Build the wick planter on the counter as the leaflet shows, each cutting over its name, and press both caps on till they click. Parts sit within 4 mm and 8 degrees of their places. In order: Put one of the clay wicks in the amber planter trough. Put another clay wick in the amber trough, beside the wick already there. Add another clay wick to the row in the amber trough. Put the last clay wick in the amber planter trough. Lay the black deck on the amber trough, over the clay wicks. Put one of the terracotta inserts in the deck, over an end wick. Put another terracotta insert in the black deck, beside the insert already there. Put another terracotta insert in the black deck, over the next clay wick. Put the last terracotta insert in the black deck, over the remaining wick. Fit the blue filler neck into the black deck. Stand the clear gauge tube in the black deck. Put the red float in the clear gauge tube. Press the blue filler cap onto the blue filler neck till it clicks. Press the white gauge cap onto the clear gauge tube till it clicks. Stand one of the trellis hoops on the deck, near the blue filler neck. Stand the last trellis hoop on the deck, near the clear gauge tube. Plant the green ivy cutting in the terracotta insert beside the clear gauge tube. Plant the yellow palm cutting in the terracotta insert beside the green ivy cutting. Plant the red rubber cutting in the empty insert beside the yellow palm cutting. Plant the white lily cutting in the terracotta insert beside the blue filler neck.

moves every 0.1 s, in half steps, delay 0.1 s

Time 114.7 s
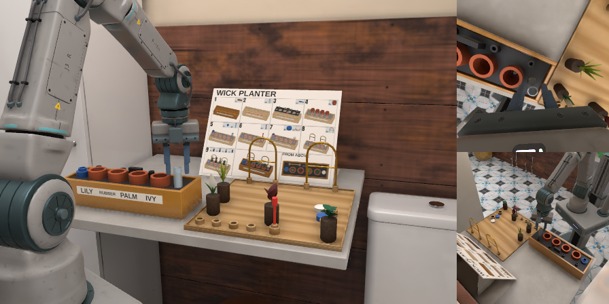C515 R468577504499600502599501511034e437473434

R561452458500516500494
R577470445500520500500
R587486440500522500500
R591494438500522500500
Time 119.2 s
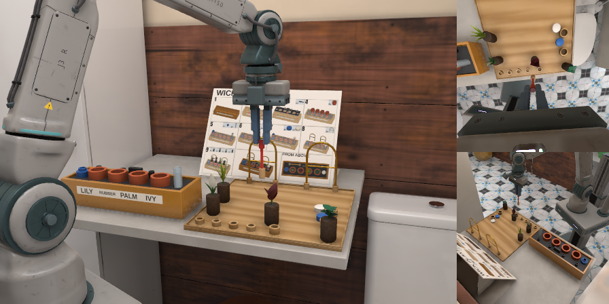C515 R514550472500600501593500463011e444471423

R416472560500502500500
R412486562
R411494564
R411496564
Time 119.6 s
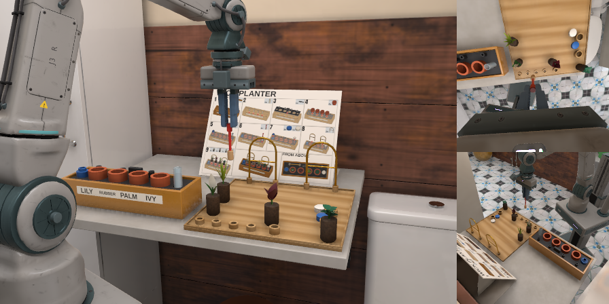C515 R496546485500600500592500462011e438469422

R411496564
R409498562500502503500
R412506562
R417516558
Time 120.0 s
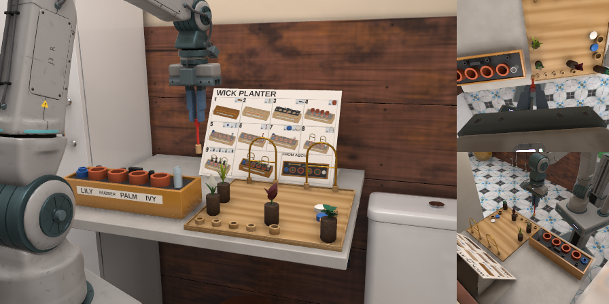C515 R477545498499600500592501461011e434469424

R437530545500500500500
R460540528
R481538513
R495524504
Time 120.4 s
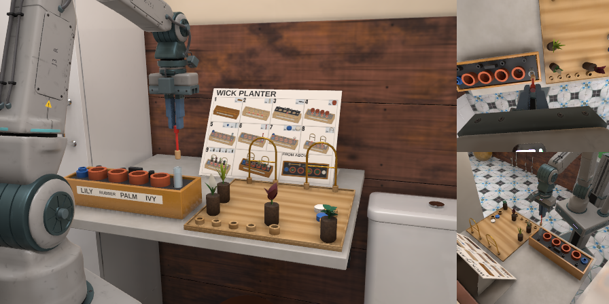C515 R468553505499600500592501461011e433470428

R500512500
R503506500
hold
R500502500
